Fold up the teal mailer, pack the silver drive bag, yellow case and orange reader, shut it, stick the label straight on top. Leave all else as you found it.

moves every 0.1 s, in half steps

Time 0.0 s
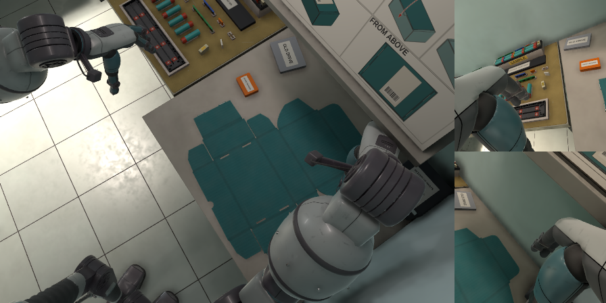C570 R557676306501600500555500583119t521486652i530630654m506630655e494705227 L427687374500600500445500417119t522514652i530370654m506370654e309685348

hold
Lt500502500i500497499m500499500
Lt500510496i500488494m500493496
Lt499519490i500478486m500483489
Lt501524485i500475480m500479486
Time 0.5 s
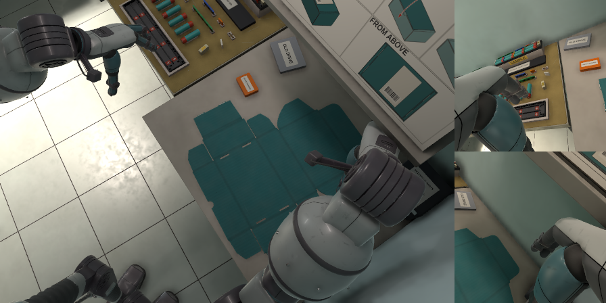C570 R557676306501600500555500583119t521486652i530630654m506630655e494705227 L427687374500600500445500417119t521523648i530360649m506363650e309685348

Lt501521484i500481483m500480484
Lt501513488i500491490m500489489
Lt498506493i500495495m500491491
Lt496502496
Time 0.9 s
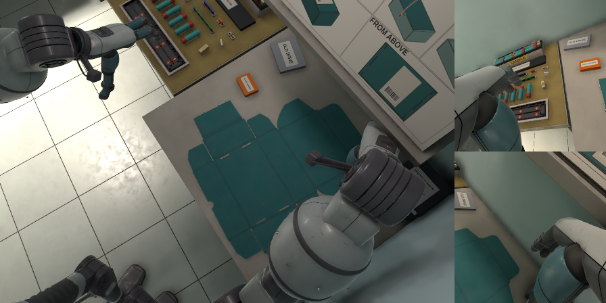C570 R557676306501600500555499583119t521486652i530630654m506630655e494705227 L427687374500600500445500417119t522544632i530342632m506343634e309685348

Lt499501498
B500501499
B499503497
Lt501500500 B498506494
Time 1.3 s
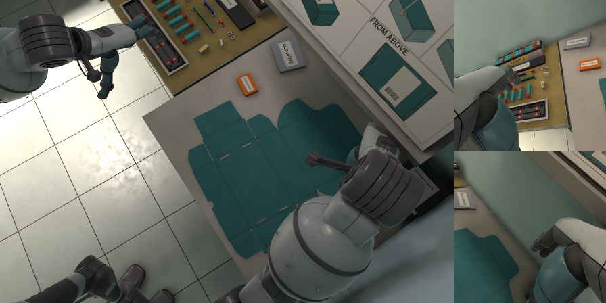C570 R557676305501600500556500583119t521486652i530630654m506630655e493705227 L428687373500600500444500417119t521544630i530340631m506340631e309685349

B497510491
B496514488
B495517485
B494519483
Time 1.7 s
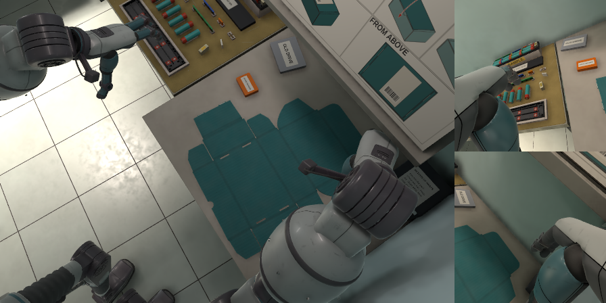C570 R554676301501600500559500581119t521486652i530630654m506630655e488705225 L427687373500600500441500419119t521544630i530340631m506340631e308685353

B493522480
B492525478
B492528475
B491530473
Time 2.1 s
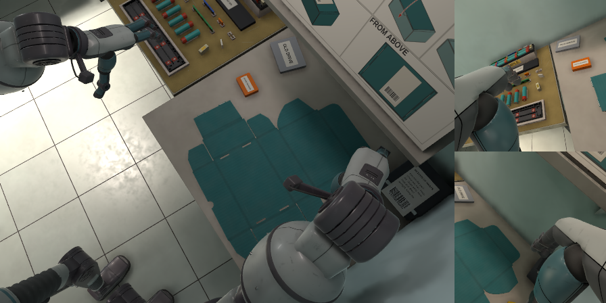C570 R549676292501600500564499577119t521486652i530630654m506630655e477705221 L427687373500600500436500423119t521544630i530340631m506340631e306685360

B491532471
B490533470
B490535468
B490537467
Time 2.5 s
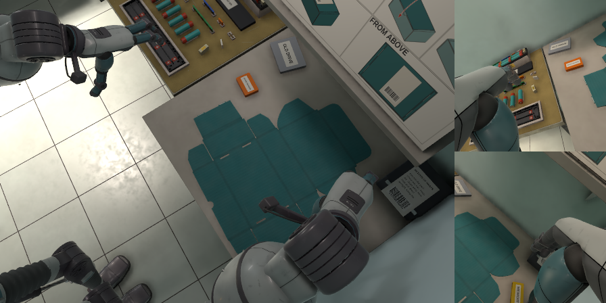C570 R540676280501600500571499571119t521486652i530630654m506630655e462705216 L426687372500600500429500429119t521544630i530340631m506340631e305685371

B489538466
B489539466
B489539465
B489539464
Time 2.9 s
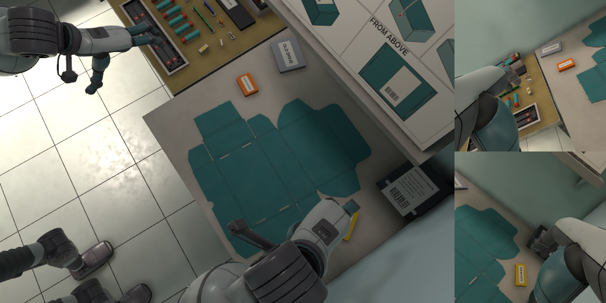C570 R529676269501600500578499563119t521486652i530630654m506630655e445705213 L425687372500600500422500437119t521544630i530340631m506340631e305685383

B489539464
B489539465
B489539466
B489538466
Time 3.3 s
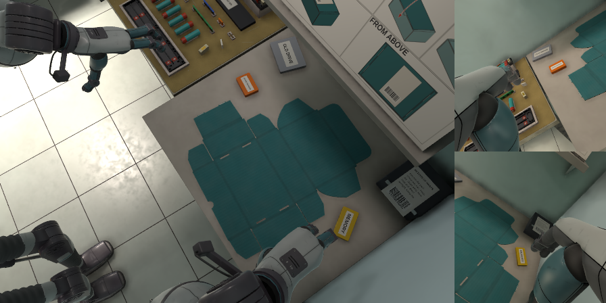C570 R516676258501600500584499554119t521486652i530630654m506630655e427705211 L424687371500600500416500446119t521544630i530340631m506340631e306685396

B489536467
B490535468
B490533470
B491531472
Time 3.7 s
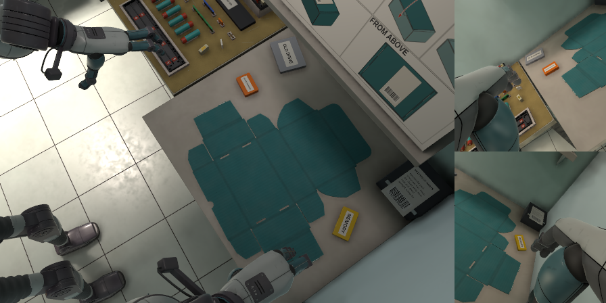C570 R504676249501600500589499546119t521486652i530630654m506630655e410705211 L423687371500600500411500454119t521544630i530340631m506340631e308685407

B491529474
B492527476
B493525478
B494522480
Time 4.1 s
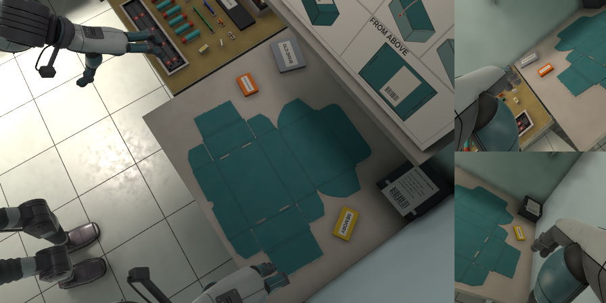C570 R495676244501600500592499540119t521486652i530630654m506630655e397705212 L422687371500600500408500460119t521544630i530340631m506340631e310685415

B494518483
B495515486
B496513489
B497510492
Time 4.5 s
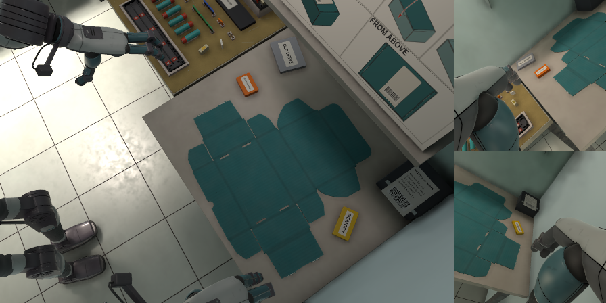C570 R487676240501600500594499535119t521486652i530630654m506630655e390705214 L422687371500600500406500465119t521544630i530340631m506340631e312685420

B498506495
hold
hold
hold
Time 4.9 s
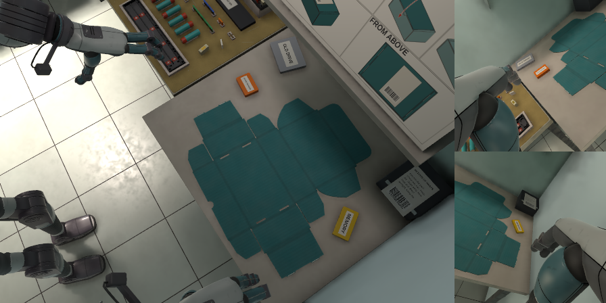C570 R486676240501600500594499534119t521486652i530630654m506630655e388705214 L422687371500600500406500466119t521544630i530340631m506340631e312685421

hold
hold
hold
R500514500e498506472 L498514500e500530484
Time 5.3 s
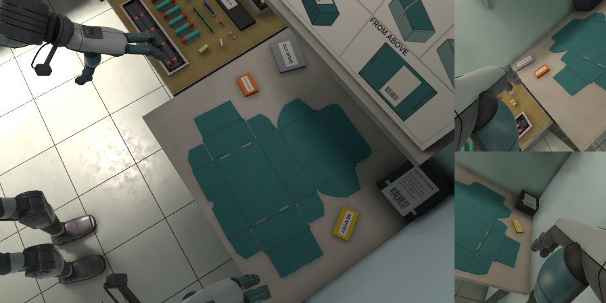C570 R486676239501600500594499534119t521486652i530630654m506630655e389705214 L422687371500600500406500466119t521544630i530340631m506340631e312685421

R500536498500500502500e498518438 L498534498500500502500e504570462
R498548496e500526422 L498544496e510594454
R500532498e508518424 L504530498e516586456
R502510500502500498500e510498428 Le518566458
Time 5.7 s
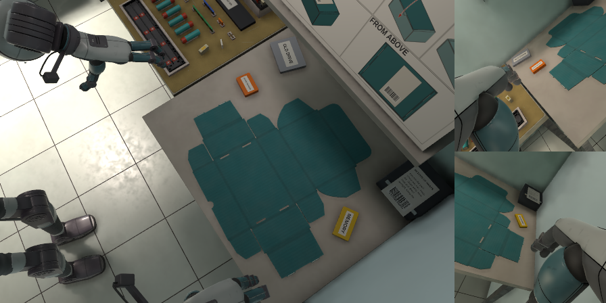C570 R486684239499600499594501534119t521486652i530630654m506630655e388709199 L421695371499600499406499466119t521544630i530340631m506340631e313702412

R502494502e506484442 L502498502502500498500e514538466
R500490500e502486470 L500494502e504514482
hold
hold
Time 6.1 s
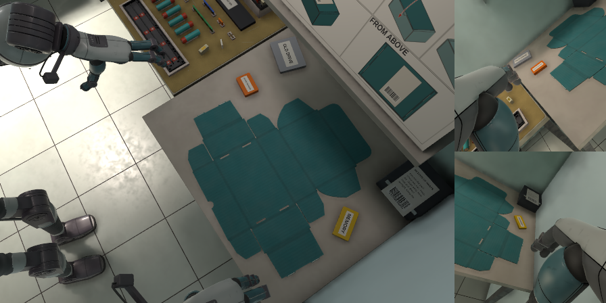C570 R486683239500600500594500534119t521486652i530630654m506630655e389707191 L422694371501600500406501466119t521544630i530340631m506340631e315707408

hold
R522514524504502502500t500502501i500498501m500497500 L534508492490500498500t500497502i500504504m500503503
R542526548508506504500t500506501i500494501m500494500 L566514484480500496500t500494505i500508507m500506506
R552532560510508506500t500509501i500491501m500491500 L582518482476500496500t500491509i500510509m500509509
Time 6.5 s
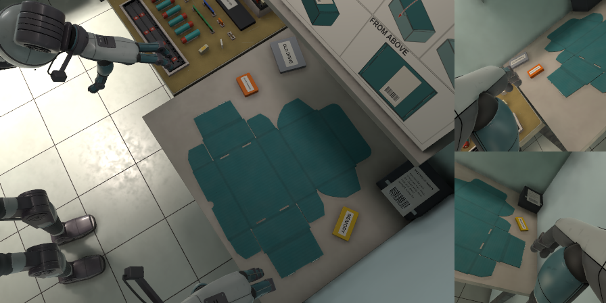C570 R490686244499600503595500532118t521489653i530627654m506627654e392707196 L428696369502600493406499466119t521542632i530344634m506342634e318709404

R554532560508506506500t500510501i500490500m500490500 L582518484476500496500t500489510i500511510m500511510
R550528558508506504500t500510500i500490500m500489500 L578518482474500496500t500489509i500511509m500511509
R548526558510506504500t500501500i500501500m500499500 L578516480474500494500t501490506i500512508m500511508
R548528558510508504500t500510501i500495501m500497500 L578516480476500494500t501493504i500512508m500511508
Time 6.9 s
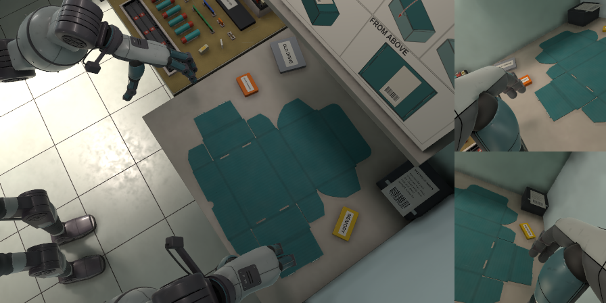C570 R501692258494599510596503528095t522500653i530616655m506616654e398706207 L446699364504597474406495467119t521529643i530357646m506355646e328711396

R552530558510508504500t500501500i500499500 L580518482476500494500t500496502i500511507m500511507
R552530558510506504500t500504500m500495500 L580518482476498494500t500497501i500507504m500511506
R550530560510506504500t500501499i500499499m500495500 L580518482476498494500t500497502i500506503m500506503
R550528558510508502500i500497500 L578518480476500494500t500495504m500504502
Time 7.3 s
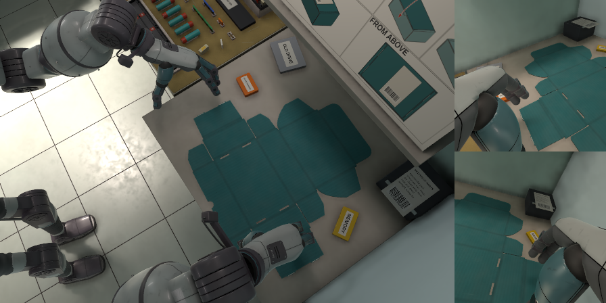C570 R511698269490598516597505524091t522503654i530614655m506614654e403704218 L461702360506591460406492468119t522524646i530367652m506367653e337711388

R548530558510508502500t500508500i500495500m500497500 L578518480476500492500t500492505
R550528558510506504500t500520500i500487501m500493500 L578518482476498492500t500493503i500504501m500502501
R550530558510506504500t500499500i500500499m500501500 L578520482476498494500t500488503i500509503m500505501e540492470
R550530556510508504500i500503500m500502500 L580520480474498494500t500497501i500499500m500501500e538478492
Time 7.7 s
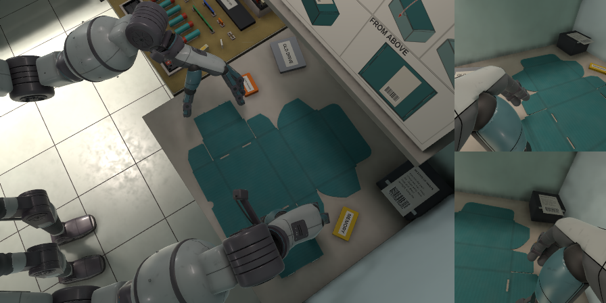C570 R522704282487596524598508520070t522516654i530605655m506608654e408701229 L478706355509582444405490470119t522516651i530372654m506370655e347710380

R550530554510510504500 L576522482474498494500i500497499m500499500e532470512
R544528548510508502500i500502500 L566520488478498494500e528472516
R536532540508504502500 L554524492482498496500e524482504
R530536530 L544532496e520484504
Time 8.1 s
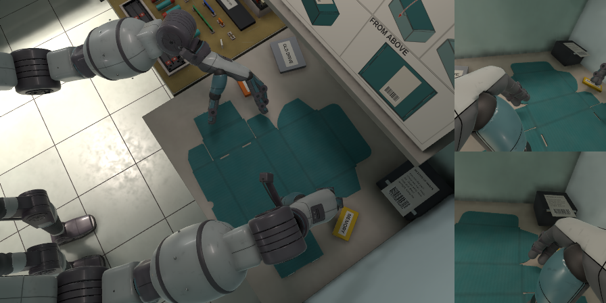C570 R531711294485594531598511515085t522506653i530611655m506611654e413696239 L494710351511571431405487472119t522514652i530373654m506370655e354704382

R528540522 L538538502e516482510
R522546516500502498500 L528546508e510488506
R518546512e502496502 L520546510e506496496
R512528506e502496494 L510530506
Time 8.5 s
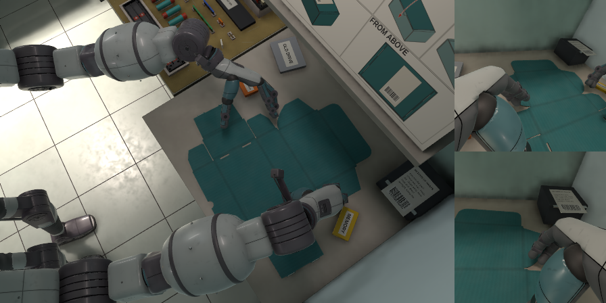C570 R538721299485593532598511515085t522505653i530611655m506611654e414694242 L502719352511569429405487472119t522514652i530373654m506370655e357701383

R504510500 L504510502
hold
hold
R500500500
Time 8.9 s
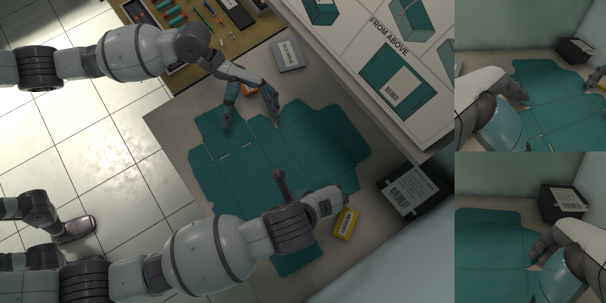C570 R538722299485593532598510515085t522505653i530611655m506611654e414694241 L502721352512569429405487472119t522514652i530373654m506370655e357701382

L500502500
hold
hold
hold
hold
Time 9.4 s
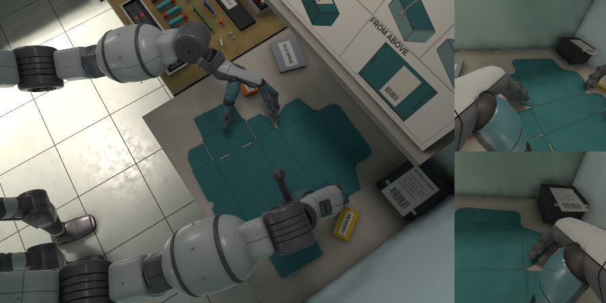C570 R538722299486593532598510515085t522505653i530611655m506611654e414694241 L502721352512569429405487472119t522514652i530372654m506370655e357701382

hold
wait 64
R500510498 L500510498498500498500
R500520498 L500518496
R498522500 L500520494
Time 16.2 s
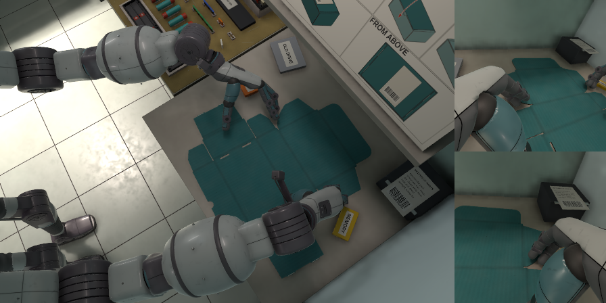C570 R538723298485593532598510515085t522505653i530611655m506611654e414695241 L502722352512569428405488472119t522514652i530372654m506370655e357702382

R494514502 L498510490
R478510504 L486508480
R460510506500498502500 L474508472m499500500
R452508502500496502500 L462506474500498502500
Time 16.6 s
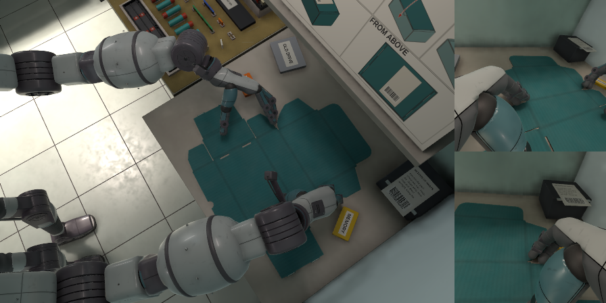C570 R535725299487594532599509515086t522505653i530611655m506613654e410699240 L500724349513569428405489471119t522514652i530372654m507368654e354705381

R450508498500496502500m499498501 L448506482500496502500m498502500
R440508496500494504500m499497501 L432506486500494502500m498503500
R426508498500494504500m499496501 L416506488498494502500m497504500
R418508502500494506500 L406504492498494504500m497504501
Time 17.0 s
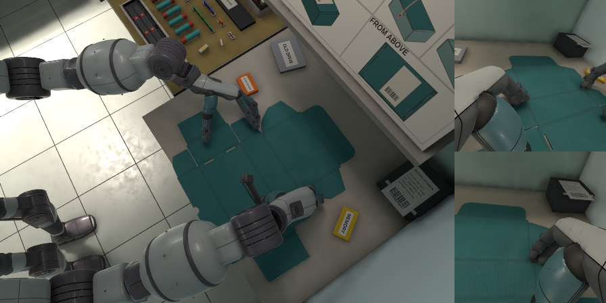C570 R521725298487594532598508518087t522505653i530611655m506614654e402707235 L486724345517569430406490467119t522514652i530372654m507368654e340713382

R416508506500492506500m499495500 L406504494498496504500
R426508508500492506500 L418504500498496504500m497503501
R438508508 L432506502498496504500
R456508508500496506500 L450506502
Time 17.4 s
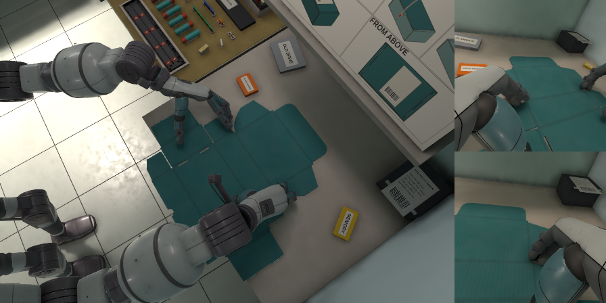C570 R505725300485594531597508522085t522505653i530611655m506611654e392715232 L468724345520569430408490463119t522514652i530372654m506370654e323719385

R470508506 L466506500498500504500
R484508504500498504500 L484506500
hold
Rm500499501 Lm497503501
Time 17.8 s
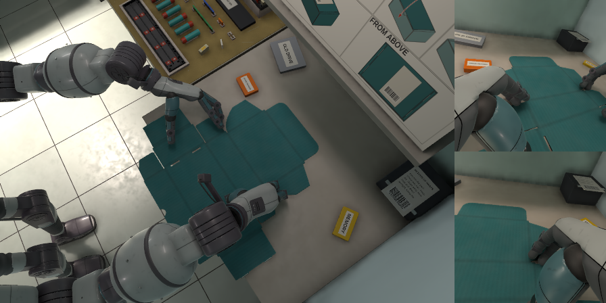C570 R502725300484594531597508524085t522505653i530611655m505610654e389717231 L464724345521569430408490463119t522514652i530372654m506369654e319720385

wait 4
Rm500500501
hold
hold
hold
R504486502 L502484504
R502466500502498504500 L496466508498500500500e502488522
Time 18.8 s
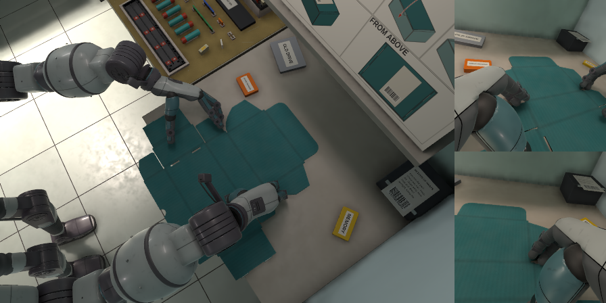C570 R502724300483594531597509524085t522505653i530611655m506611655e390716231 L464723346520569430408489463119t522514652i530372654m504371655e319720386

R470470498514498498500 L462472502494502478500m500501500e440502528
R430494494526496494500m500501499 L422496490492504456500m502498499e368524512
R412506492532494492500e404554464 L406508484490506446500e348528496
R420500492530496492500e416538444 L422502488490504448500e372512500
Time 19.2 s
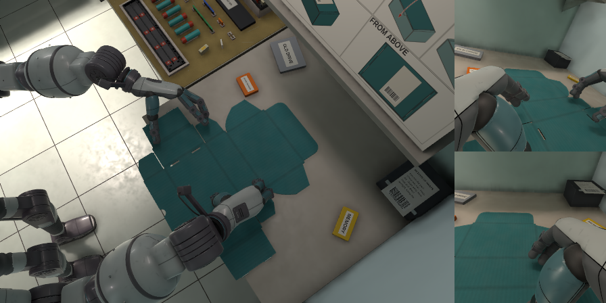C570 R490720300486588545596501527086t522505653i530611655m506611655e378723227 L451719344535558427407513466119t522514652i530372654m505371654e298723389

R430510492528496494500e420532448 L438512490490504454500m501499500e396494520
R438514494526496496500 L450522490492504460500e420478540
R446516496522496496500 L458540492494502474500e446474540
R456520498518496498500 L472552488496500488500e472482526
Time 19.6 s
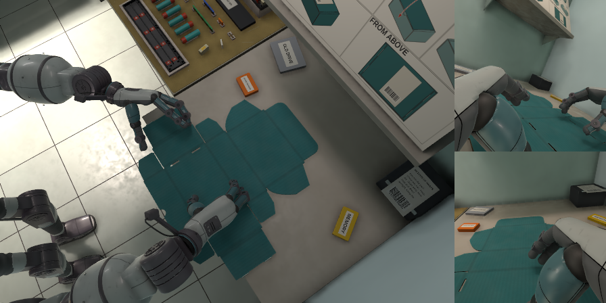C570 R478722300488580559595492529086t522505653i530611655m506612654e361729219 L442721342547544424413536467119t522514652i530372654m506370654e280720395

R474530498510498500500 L496552476e500500502
R492534498 L518536466500502502500e520514480
R502522500 L524514464504502508500e526522464
L524494468508500512500e524526450
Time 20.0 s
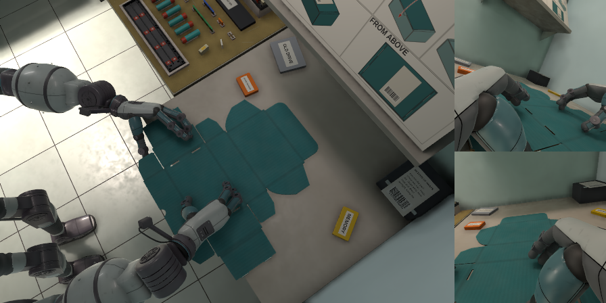C570 R473726300488576563595490530087t524504653i530611655m506611654e356731219 L442730336547544423413537468119t522514652i530372654m506370654e282722392

Rt497501500 L520482474514500522500t500498501i501500500m500502500
R500508500 L520468480524500532500i501500500e548522454
L520460484530500538500t501495502i500501500m500501500e572498500
Rt497500500 L524456480530496536500t501495502i500501500m500503500e588490510
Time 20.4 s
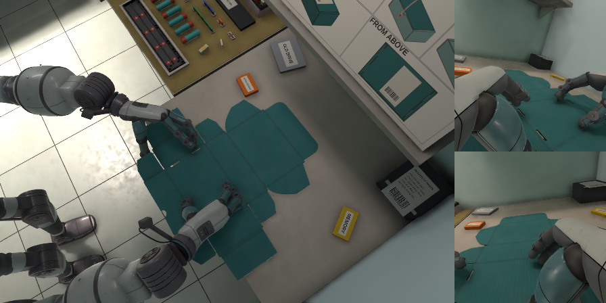C570 R473726299488577563595490530086t523505653i530611655m506612654e356731219 L446725331535564431406522473119t520513652i530375655m506371654e293725385

Rt496500500m499499501 L526456470528494530500t501500500i500498499m500501500
L524466456522494518500t501496501i500499499m500503500
Rt495500500 L522478446514496504500t501493502i500501500m500504501
L518496444510496496500t501492503i500501500m500505501
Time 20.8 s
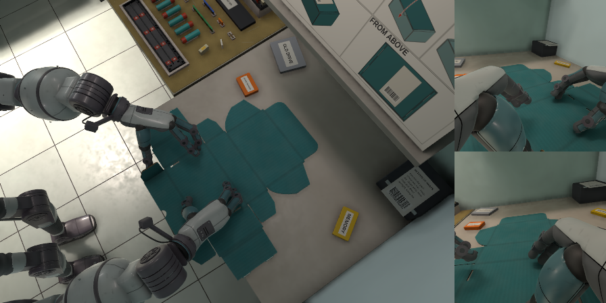C570 R473726299489576563595490530086t523505653i530611655m506611655e356731219 L450719323528578444405513471110t520509653i530381657m506374654e308726379

L516512446508498490500t501493502i500500499m500504500
L514526454508500488500
Rt495500499 L510534464506500490500
Rm499499500 L508528478504498494500
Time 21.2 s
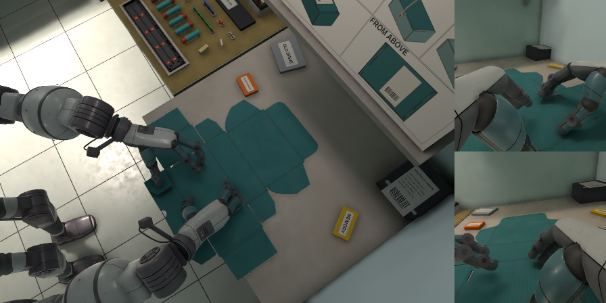C570 R473726299489576563595490530086t523505653i530611655m506612655e356731219 L453723314534579448407521471099t521502655i530386658m506378655e309729371

Rt494500499 L504514490i500495498
Li500495498
Li500495498
Li500495498
L502504500i500495498
Rt494501500 Li500495498
Rm500498500
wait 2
Rt493500500
hold
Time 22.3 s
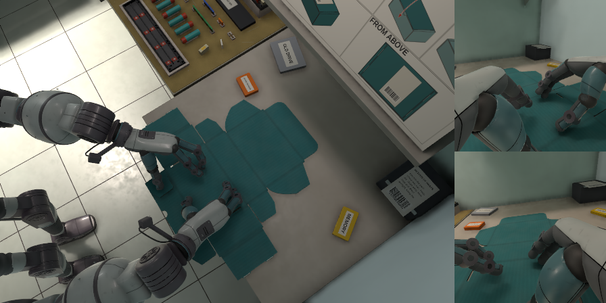C570 R473726300488576563595490529086t522505653i530611655m506612654e356731219 L454724313535579449407522471100t521503655i529387658m506378655e308729369

L500500504498500500500t500501500i501493498m500499500
L494484518496498504500t500499500i500494498m500500501
L488468534494496508500m500501500
Rt498501500i500498500 L486472548492498510500i500495498m500501500
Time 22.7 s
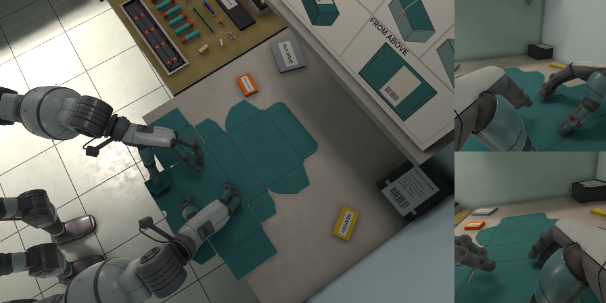C570 R473726300488576563595490529086t522505654i530611655m506612654e356731219 L452720316533579448407518469099t522502655i529386658m506378655e309729371

Rt499505500i500496500m500498500 L484484556492500510500t500499500e494482554
Rt500507500i500495500m500497500 L486492560492502508500i501496498e488480556
R500508500500500496500 L488494564488500506500t500499500i500496498
R496506498506500488500i500499500 L492494570474498504500t500504499i501488497m500503500
